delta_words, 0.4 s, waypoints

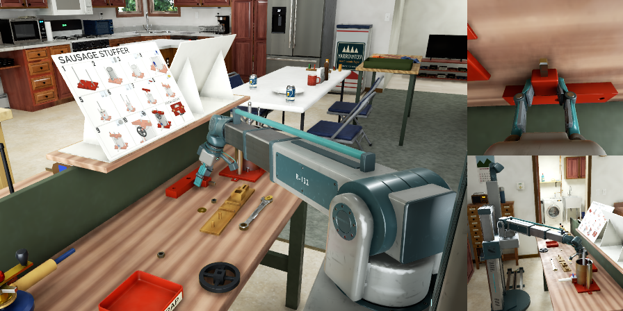R -116 584 1243, -34 93 17, -46 0 -89, 40. Base. Camera 603, 0 37 93, 100 0 0

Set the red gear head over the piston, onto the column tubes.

R right 52 up 141 away 9 close 10
